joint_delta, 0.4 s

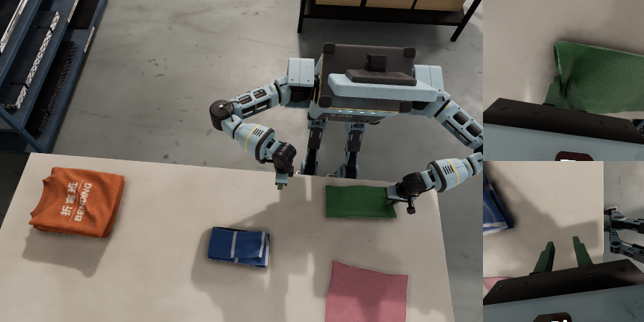R joints 114 66 -82 127 -92 93 -29, 418 -292 960, 9 0 -100, -100 1 -9, 36. L joints 110 52 -101 121 81 -70 70, 417 189 836, 1 -15 -99, -1 -99 15, 16. Torso joints 408. Base. Camera 1071 -351 2418, -45 -7 -89, -10 99 -3

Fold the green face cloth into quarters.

R500499500499500500500500 L499496498497499497501495 B500500500
